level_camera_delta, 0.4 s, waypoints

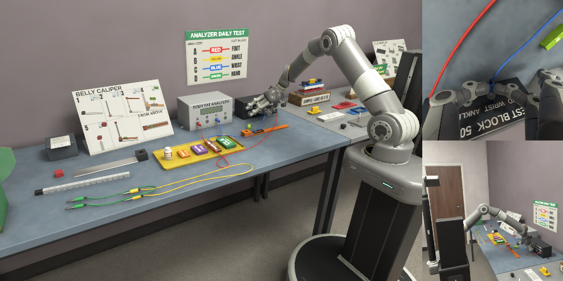R 296 559 1527, -44 87 23, -85 -31 -43, 5, tips 0 -18 159, 30 99 175, 0 11 160, -30 95 177. Base. Camera 604, 0 43 90, 100 1 0

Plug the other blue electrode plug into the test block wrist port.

R496500508500496500495t500517488i500500500m500478486 B499500499
